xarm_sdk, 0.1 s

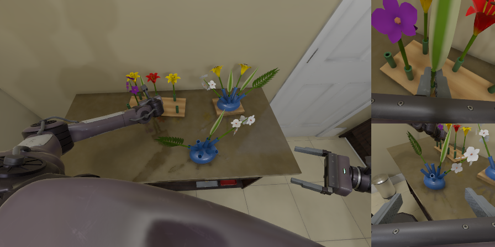R 389 -288 248, 16 91 -37, 99 -17 0, 110. L 610 389 114, 59 57 -57, 70 -72 1, 7. Base. Camera 123 20 745, 53 16 -83, 29 -96 0
right.set_servo_cartesian([389.1, -287.7, 247.7, -179.9, -68.0, 80.0])
right.set_gripper_position(850)
left.set_servo_cartesian([609.6, 388.6, 113.8, 179.2, -55.0, 44.8])
left.set_gripper_position(53)
base.move(0.0, 0.0, 0.0)

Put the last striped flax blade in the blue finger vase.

right.set_servo_cartesian([388.9, -287.8, 247.7, -179.9, -68.0, 80.0])
left.set_servo_cartesian([609.3, 388.7, 144.2, 179.3, -55.1, 44.7])
left.set_gripper_position(60)
